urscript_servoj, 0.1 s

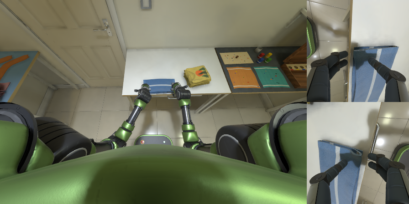R joints -4 -8 106 11 -40 162, 552 -181 809, 34 0 -94, -91 -26 -33, 49, tips 0 -34 145, 12 32 147, -12 32 146. L joints -27 -4 102 -34 -47 -140, 541 61 808, 34 0 -94, 94 2 34, 49, tips 0 34 145, 12 -32 147, -12 -32 147. Torso joints 619. Base. Head 0 66. Camera 92 0 1602, 41 0 -91, 0 -100 0
servoj([-0.0621, -0.1358, 1.8506, 0.1861, -0.6895, 2.8258]) # right
rq_move(157) # right
set_thumb([0.000, -0.034, 0.145]) # right
set_index([0.012, 0.032, 0.147]) # right
set_middle([-0.012, 0.032, 0.146]) # right
servoj([-0.4714, -0.0686, 1.7778, -0.5980, -0.8141, -2.4360]) # left
rq_move(157) # left
set_thumb([0.000, 0.034, 0.145]) # left
set_index([0.012, -0.032, 0.147]) # left
set_middle([-0.012, -0.032, 0.147]) # left
set_torso([0.619])
set_base([0.000, 0.000, 0.0000])
set_head([-0.0014, 1.1517])

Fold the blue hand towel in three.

servoj([-0.0615, -0.1389, 1.8572, 0.1861, -0.6929, 2.8260]) # right
set_thumb([0.000, -0.033, 0.145]) # right
set_index([0.012, 0.033, 0.146]) # right
servoj([-0.4731, -0.0711, 1.7844, -0.5974, -0.8183, -2.4372]) # left
rq_move(159) # left
set_thumb([0.000, 0.033, 0.145]) # left
set_index([0.012, -0.032, 0.146]) # left
set_middle([-0.012, -0.032, 0.146]) # left
